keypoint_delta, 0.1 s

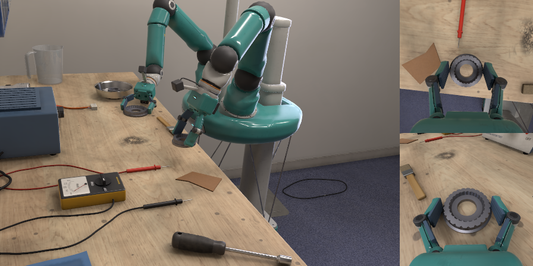R -194 497 1347, -17 33 -93, -98 -1 18, 87. L -14 436 993, -40 89 -21, -46 0 89, 64. Camera 513, 3 39 92, 100 -7 0

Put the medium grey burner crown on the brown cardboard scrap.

R500503499489502503510503500 L522503455504501479506500505
